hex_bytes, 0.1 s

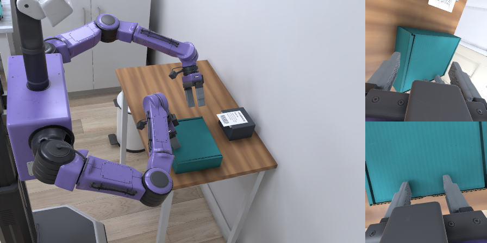R 104 1077 1070, 41 90 14, 31 0 -95, 60. L 188 1022 1231, 27 74 -61, 31 -67 -68, 90. Base. Camera 1151, 9 67 73, 99 -13 0

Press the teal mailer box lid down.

8288007AF8087E48055CC80080080080080080009E800800800
